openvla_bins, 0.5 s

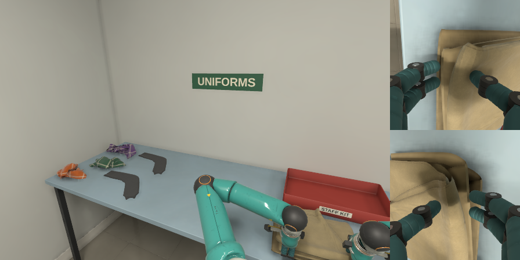R 533 440 736, 21 68 70, -32 73 -60, 35, tips 0 -26 145, 12 25 147, -12 25 147. L 345 426 803, 21 69 69, 32 -72 62, 36, tips 0 27 145, 12 -26 147, -12 -26 146. Base. Camera 735, -3 -95 -32

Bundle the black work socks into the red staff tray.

124 105 112 96 125 140 70 128 128 128 128 128 128 128 128 128 124 105 112 97 125 139 74 128 128 128 128 128 128 128 128 128 128 128 128
